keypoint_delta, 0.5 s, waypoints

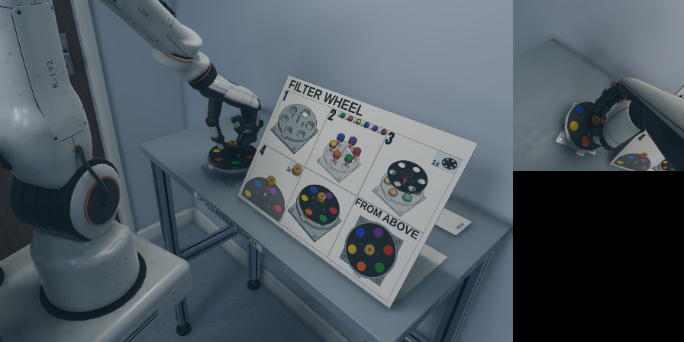R -59 465 892, 0 100 -2, 85 1 53, 36, tips 21 38 176, 34 95 177, 9 95 178, -14 57 94, -30 55 85. Base. Camera 1408, 0 53 85, 100 0 0

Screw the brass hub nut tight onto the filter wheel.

R502499500514501494484500512t500503500i500498499m500495500r500500500l501500500 B500500500
